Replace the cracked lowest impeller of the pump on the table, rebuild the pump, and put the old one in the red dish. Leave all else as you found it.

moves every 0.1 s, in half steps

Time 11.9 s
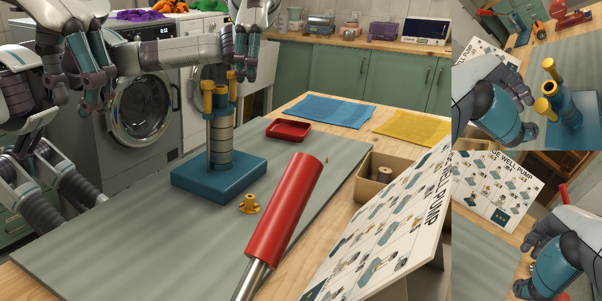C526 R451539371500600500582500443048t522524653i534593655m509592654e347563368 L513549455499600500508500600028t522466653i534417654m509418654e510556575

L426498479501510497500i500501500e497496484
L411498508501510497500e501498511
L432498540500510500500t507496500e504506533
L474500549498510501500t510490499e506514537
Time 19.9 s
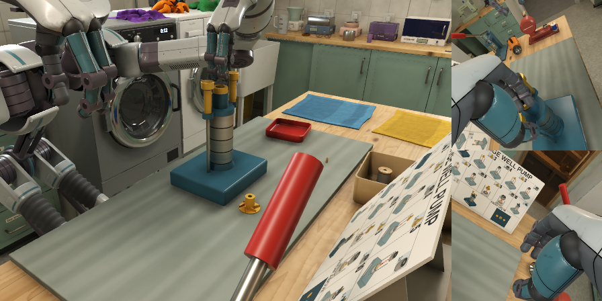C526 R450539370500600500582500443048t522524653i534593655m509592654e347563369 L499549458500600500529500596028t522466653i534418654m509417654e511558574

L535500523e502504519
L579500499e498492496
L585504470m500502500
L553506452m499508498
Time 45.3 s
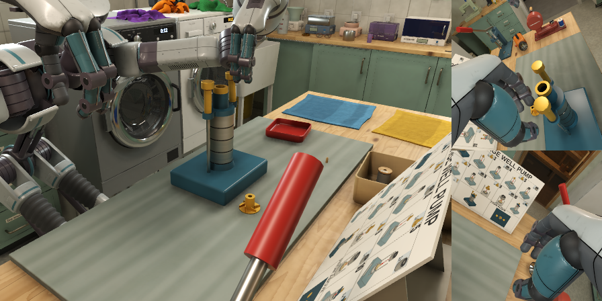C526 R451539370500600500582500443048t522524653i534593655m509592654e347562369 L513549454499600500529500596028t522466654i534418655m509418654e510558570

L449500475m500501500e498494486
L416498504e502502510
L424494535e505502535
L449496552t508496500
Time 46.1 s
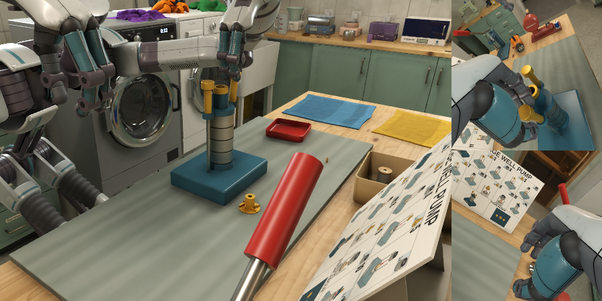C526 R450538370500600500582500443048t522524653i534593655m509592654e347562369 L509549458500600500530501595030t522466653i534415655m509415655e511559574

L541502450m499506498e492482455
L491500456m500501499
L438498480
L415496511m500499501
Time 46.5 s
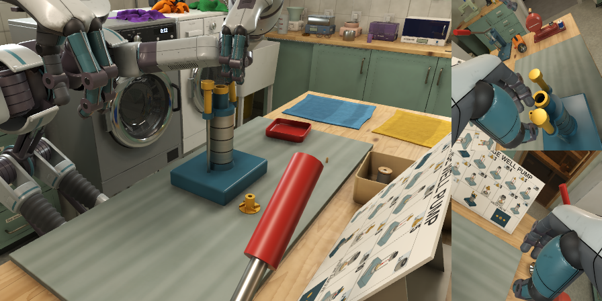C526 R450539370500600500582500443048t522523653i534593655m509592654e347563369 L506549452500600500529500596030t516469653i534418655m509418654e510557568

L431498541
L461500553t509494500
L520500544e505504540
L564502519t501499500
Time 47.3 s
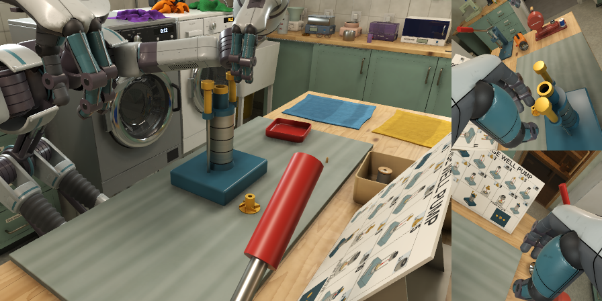C526 R451539370500600500582500443048t522524653i534593655m509592654e347563369 L512549453499600500529500596028t522466653i534418655m509418654e510558569

L430500486m501500500e499494498
L414498518m500499500
L435498545
L471498553t507494500
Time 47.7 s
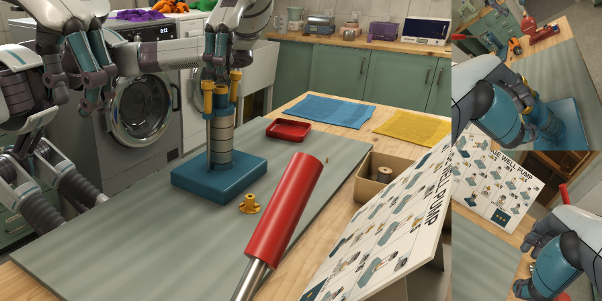C526 R450538371500600500582500443048t522524653i534593655m509592654e347563369 L498548457501600500529500596029t521467653i534418655m509418654e510558572

L533500538
L573502510t500499500
L584502477e496492473
L569502455m499506499e492482459
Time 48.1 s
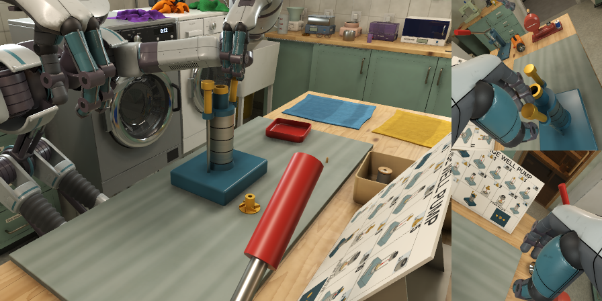C526 R450539370500600500582500443048t522524653i534593655m509592654e347563369 L510548457500600500530500596030t521466653i534415655m509416655e511559573

L521502451
L467500462
L424498493
L415498526
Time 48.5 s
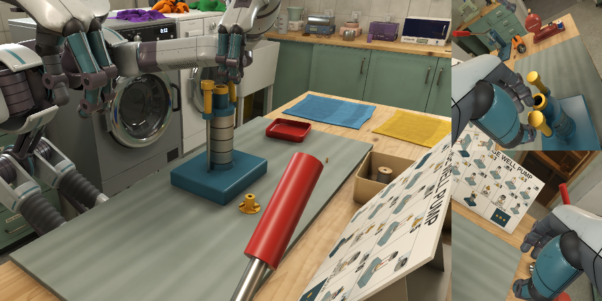C526 R450539370500600500582500443048t522524653i534593655m509592654e347562369 L504548452500600500529500596032t514470653i534418655m509418655e510557568

L443500548
L484500551t506495499
L544500533t502499500e504500527
L579500503e500494500
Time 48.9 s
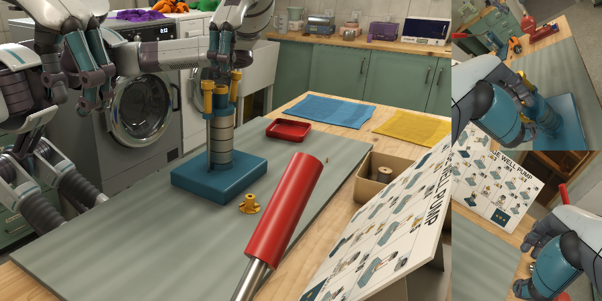C526 R450538371500600500582500443048t522524653i534593655m509592654e347562369 L503548460500600499529500596030t522466653i534418655m510413656e511559575

L583500470t499500500e496488467
L560504454m499507498e493488457
L503504474
L453500504
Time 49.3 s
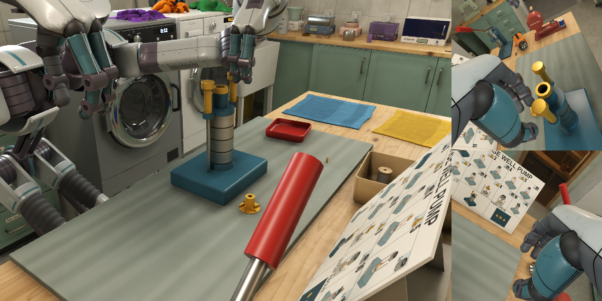C526 R451539370500600500582500443048t522524653i534593655m509592654e347563368 L510549454499600500529500596028t521466653i534418655m509418654e510557570

L448496517
hold
hold
hold
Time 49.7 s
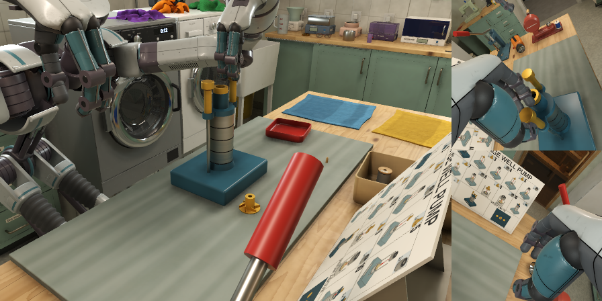C526 R450538371500600500582500443048t522524653i534593655m509592654e347563369 L506548456500600500529500596027t521466653i534418655m509418654e510558572

hold
hold
hold
hold
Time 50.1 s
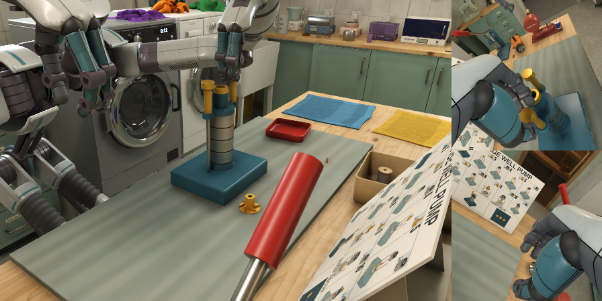C526 R450538371500600500582500443048t522523653i534593655m509592654e347563368 L505548456500600500529500596027t521466653i534418655m509418654e511558572

L467502509
L445502519
L474500525
L534498522e501496517
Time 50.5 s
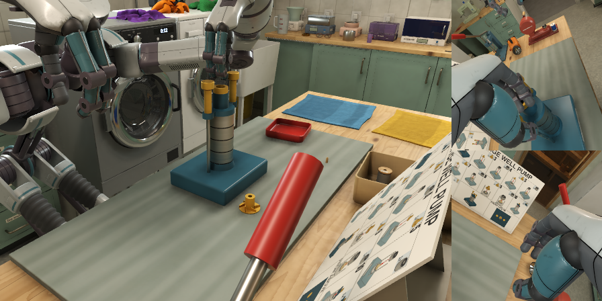C526 R450538371500600500582500443048t522523653i534593655m509592654e347563368 L500548460501600500529500596027t521466653i534418655m509418654e511559574

L578500497
L585502470m500501500
L554508451m499506498
L506504451
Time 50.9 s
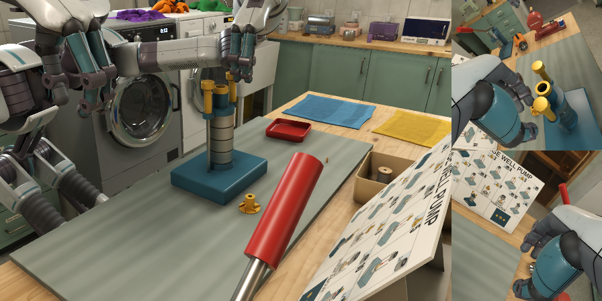C526 R451539370500600500582500443048t522524653i534593655m509592654e347563369 L513549454499600500529500596028t521466653i534418655m509418654e510558570

L448500473m500501500
L416496504e501496513
L422496536
L450498554t508497500
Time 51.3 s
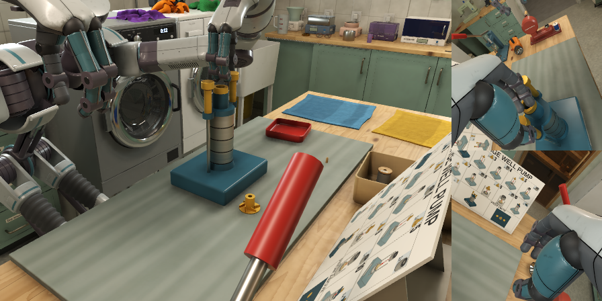C526 R450538371500600500582500443048t522524653i534593655m509592654e347562369 L499548456501600500529500596030t519468653i534418655m509418655e510557571

L506502546t506496500
L557502524t502499500
L585502489t500499500
L582502462t499500500
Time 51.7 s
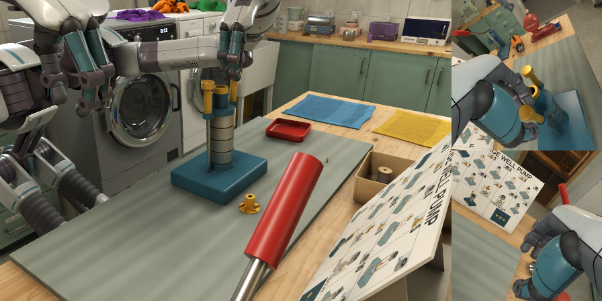C526 R450538370500600500582500443048t522524653i534593655m509592654e346562369 L509548458500600500530501595031t522466653i534415655m509416655e511559574

L541502450m499506498e492482455
L491500456m500501499
L438498480
L415496511m500499500
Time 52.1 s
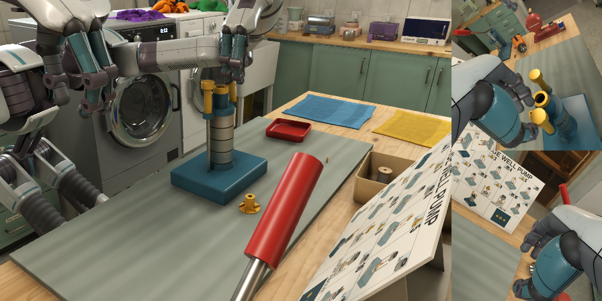C526 R450539370500600500582500443048t522523653i534593655m509592654e347563369 L506549452500600500529500596031t517469653i534418655m509418654e510557567

L431498541
L461500553t508494500
L519502542e505504540
L566502518t501499500
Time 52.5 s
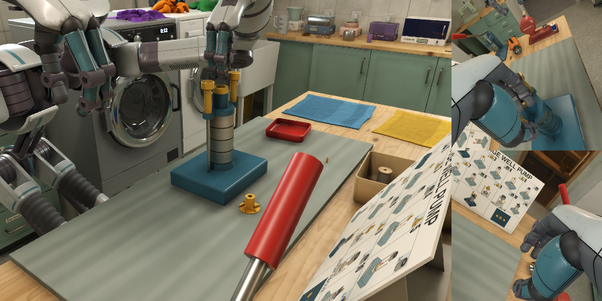C526 R450538371500600500582500443048t522524653i534593655m509592654e347563369 L502548460501600499529500596028t522466653i534418655m509417654e511559575

L585500485
L576502459
L530502451m500506499
L479502459m500501500
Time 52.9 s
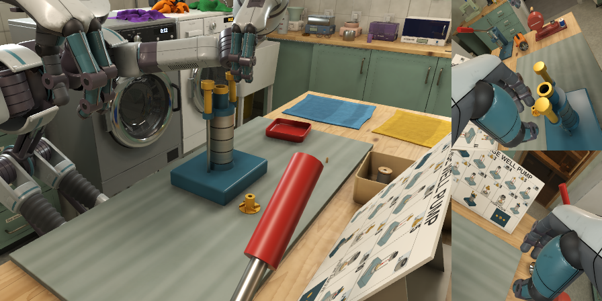C526 R451539370500600500582500443048t522524653i534593655m509592654e347563369 L512549453499600500529500596028t522466653i534418655m509418654e510558569

L432500487e499494498
L414498518
L435498545
L471500551
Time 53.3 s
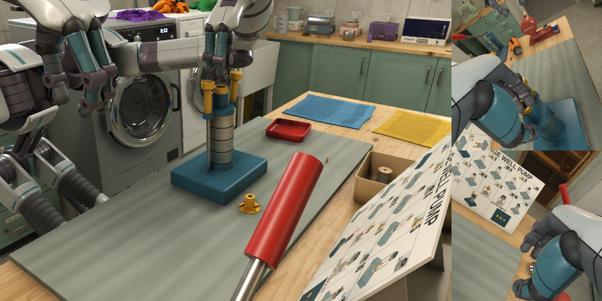C526 R450538371500600500582500443048t522524653i534593655m509592654e347563369 L498548457501600500529500596029t521467653i534418655m509418654e510558572

L533500538
L573502510
L584502477
L569502455m499506499e492484459
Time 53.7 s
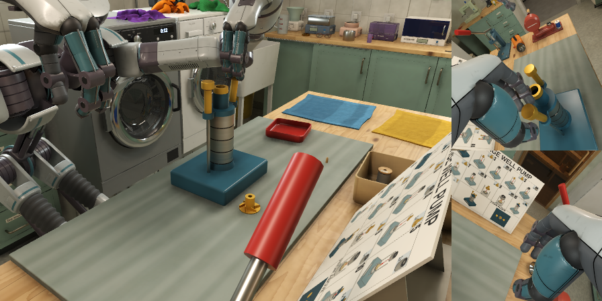C526 R450538370500600500582500443048t522523653i534593655m509592654e347563369 L510548457500600500530500596031t522466653i534415655m509416655e511559573

L519502451m500504499
L468498464m500501500
L424500493
L416498523
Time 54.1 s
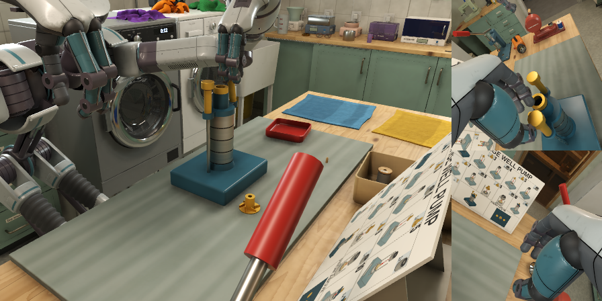C526 R450539370500600500582500443048t522524653i534593655m509592654e347562369 L504548452500600500529500596033t515471653i534418655m509418655e510557568

L443500548
L484500551t506494499e507504548
L542498534t501498500
L579500503
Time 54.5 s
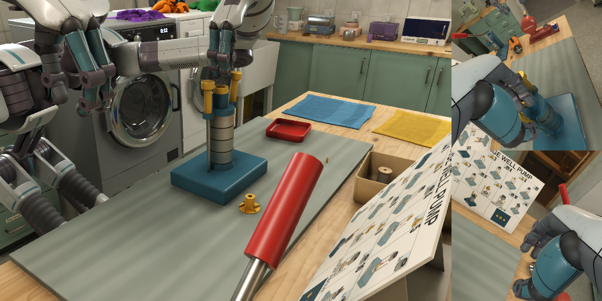C526 R450538371500600500582500443048t522523653i534593655m509592654e347563369 L503548460501600499529500596030t522466653i534418655m510413656e511558576

L581502471t499500500
L560504454m499506498
L505502473
L456500505
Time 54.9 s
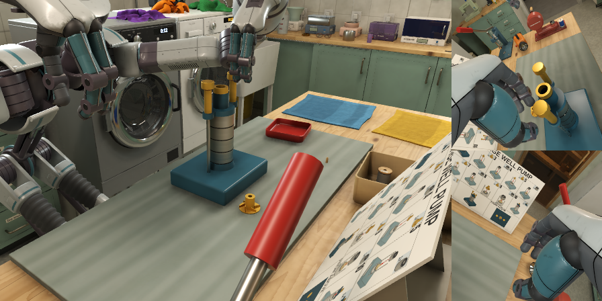C526 R451539370500600500582500443048t522524653i534593655m509592654e347563369 L511548454499600500529500596028t521466653i534418655m509418654e510558569

L449498519
hold
hold
Lm500499500
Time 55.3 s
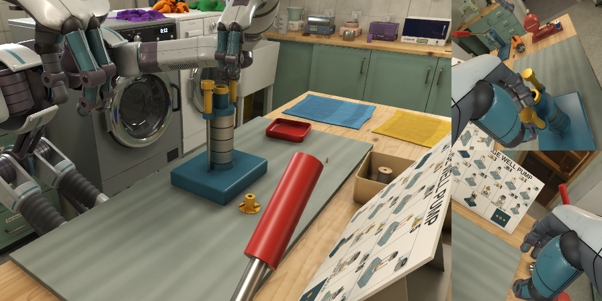C526 R450538371500600500582500443048t522524653i534593655m509592654e347563369 L506548456500600500529500596027t521466653i534418655m509418654e510559572

hold
hold
L498498501
hold
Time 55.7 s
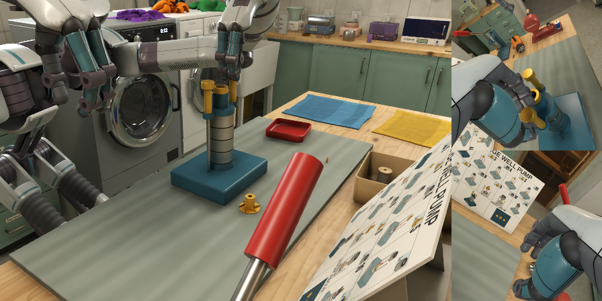C526 R450538371500600500582500443048t522523653i534593655m509592654e347563369 L506548456500600500529500596028t521466653i534418655m509417654e511559571

L496500500
L467502509e501496513
L445504519e503500521
L479502525e504506527
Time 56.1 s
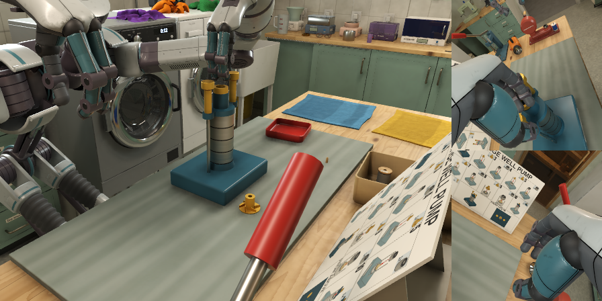C526 R450539370500600500582500443048t522524653i534593655m509592654e347563369 L499549458501600500529500596028t521466653i534418655m509417654e511558574

L534502522e502504514
L580502496e499498489
L584502468m500503500e495490465
L553506452m499507499
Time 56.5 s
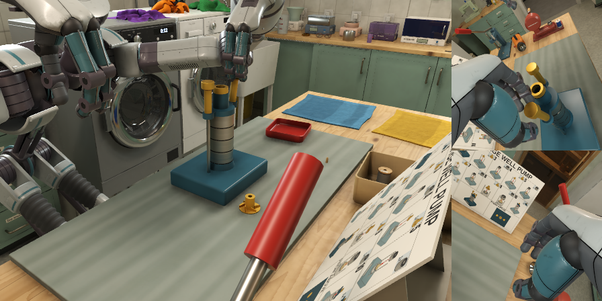C526 R450539370500600500582500443048t522523653i534593655m509592654e347563369 L512549456500600500529500596029t521466653i534416655m509417655e511559572

L506502451
L448500473
L416496504m500499500
L422498536e507506539
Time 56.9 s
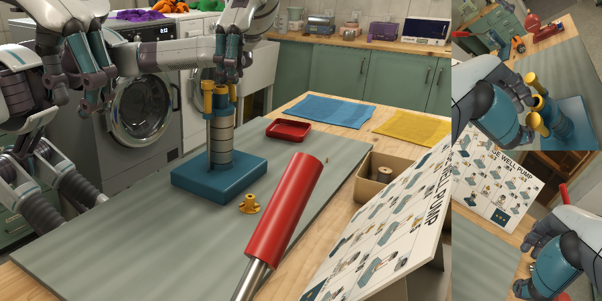C526 R450539370500600500582500443048t522524653i534593655m509592654e347563369 L503549453501600500529500596033t513471653i534418655m509418655e510558568

L450500554t509497500
L506500546t505496500
L556500525t501499500
L585502489
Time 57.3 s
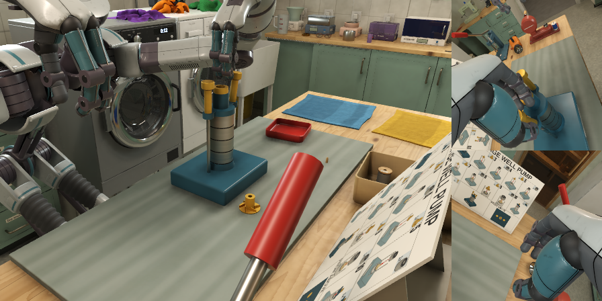C526 R450538371500600500582500443048t522524653i534593655m509592654e347563369 L504548460500600499530501596031t522466653i534418655m510411656e511559575

L582502462m500504499
L541502450m500506498e491482458
L491502456m500502499
L438498480
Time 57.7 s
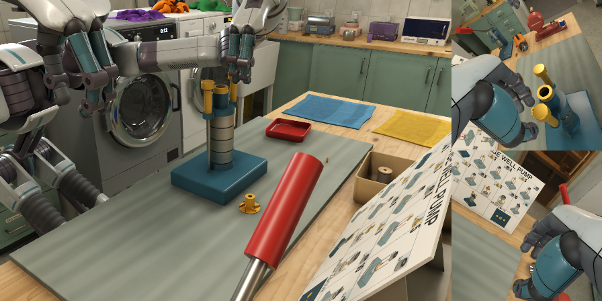C526 R451539370500600500582500443048t522524653i534593655m509592654e347562369 L510549451499600500529500596027t522466653i534418655m509418654e510557568

L415500511
L431498541
L461500553t508495500
L517498543
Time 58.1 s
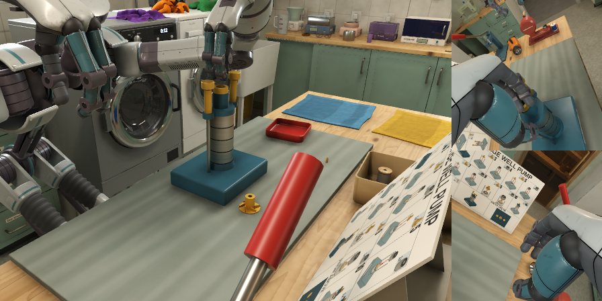C526 R450538371500600500582500443048t522524653i534593655m509592654e347562369 L499549459501600500529500596028t521467653i534418655m509418654e511559573

L564500519t501499500e502500514
L585500483e497490484
L577504458m499505499e493486461
L532500450m499505499e491484458
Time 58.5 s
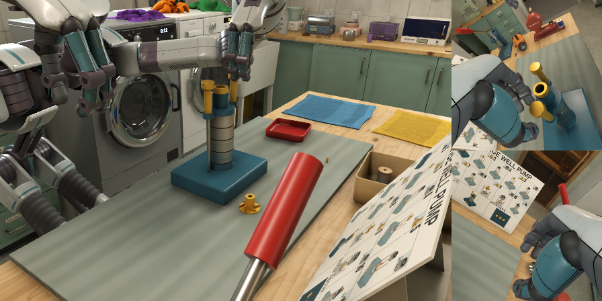C526 R450539370500600500582500443048t522523653i534593655m509592654e347562369 L513548455499600500529500596028t522466653i534417655m509418654e510558571

L479502459m500501500
L431498488
L414498518
L437498545
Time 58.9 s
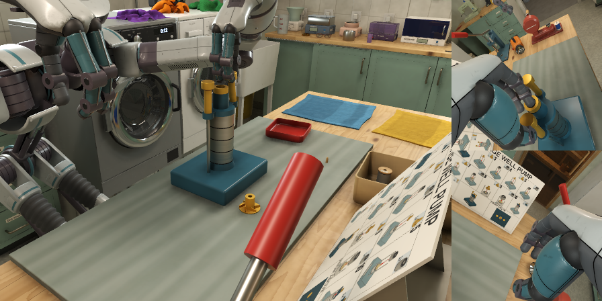C526 R450539370500600500582500443048t522524653i534593655m509592654e347563369 L501548454501600500529500596031t519470654i534418655m509418654e510558569

L473500552
L533500538e504504533
L571502511e501496506
L584500477e496490473
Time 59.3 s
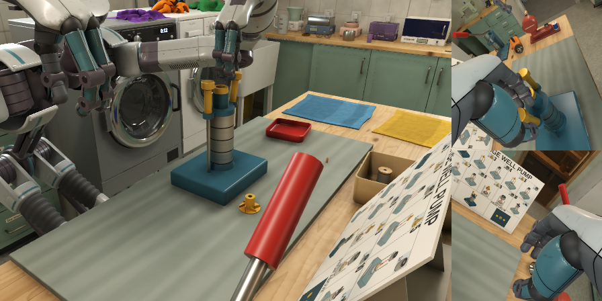C526 R450538371500600500582500443048t522523653i534593655m509592654e347563369 L506548459500600500530500596031t522466653i534417655m510413656e511559575

L571504454e493488452
L521504451e492490455
L467500462e495490474
L422496494
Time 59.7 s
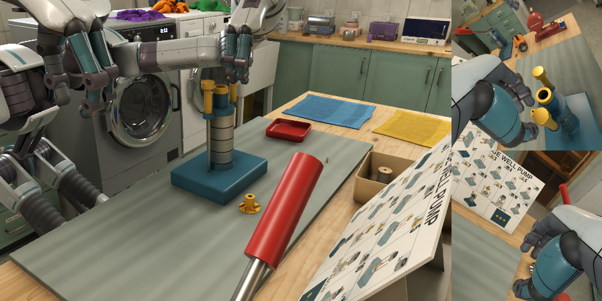C526 R451539370500600500582500443048t522523653i534593655m509592654e347563369 L508548451500600500529500596028t522466653i534418655m509418654e510557567

L413498527
L441498549
L484500551t507495500
L544500533t501499500
